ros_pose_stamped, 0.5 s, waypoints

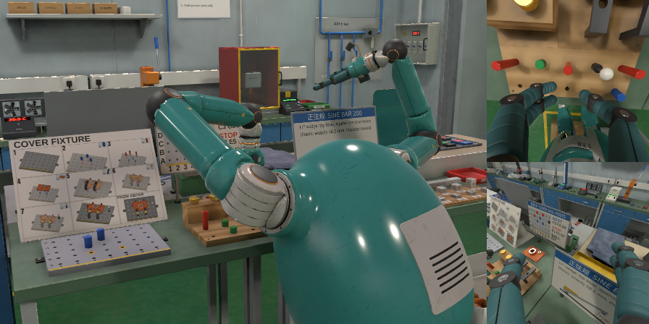R 405 -424 403, 88 21 -42, 28 -96 11, 126, tips 0 -75 146, 12 74 147, -12 74 147. L 395 -61 102, 0 3 -100, -33 -94 -2, 33, tips 0 26 145, 12 -25 146, -12 -24 146. Base. Camera -642 956 547, 70 -67 -23, -70 -72 -1
right_pose: {position: {x: 0.4054, y: -0.4238, z: 0.4032}, orientation: {x: -0.829, y: -0.146, z: -0.539, w: 0.031}}
right_gripper: {position: 0.1261}
right_thumb: {thumb_x: 0.0000, thumb_y: -0.0749, thumb_z: 0.1456}
right_index: {index_x: 0.0115, index_y: 0.0736, index_z: 0.1467}
right_middle: {middle_x: -0.0115, middle_y: 0.0736, middle_z: 0.1467}
left_pose: {position: {x: 0.3952, y: -0.0614, z: 0.1017}, orientation: {x: -0.986, y: 0.166, z: 0.003, w: 0.012}}
left_gripper: {position: 0.0334}
left_thumb: {thumb_x: 0.0000, thumb_y: 0.0259, thumb_z: 0.1451}
left_index: {index_x: 0.0115, index_y: -0.0247, index_z: 0.1460}
left_middle: {middle_x: -0.0115, middle_y: -0.0245, middle_z: 0.1463}
base: {forward: 0.0000, left: 0.0000, turn_left: 0.000}

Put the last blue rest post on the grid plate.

right_pose: {position: {x: 0.4052, y: -0.4239, z: 0.4030}, orientation: {x: -0.829, y: -0.146, z: -0.539, w: 0.031}}
left_pose: {position: {x: 0.3351, y: -0.1578, z: 0.0884}, orientation: {x: -0.986, y: 0.165, z: 0.003, w: 0.003}}
left_thumb: {thumb_x: 0.0000, thumb_y: 0.0260, thumb_z: 0.1450}
left_index: {index_x: 0.0115, index_y: -0.0248, index_z: 0.1459}
left_middle: {middle_x: -0.0115, middle_y: -0.0254, middle_z: 0.1462}
base: {forward: -0.0001, left: 0.0002, turn_left: 0.000}
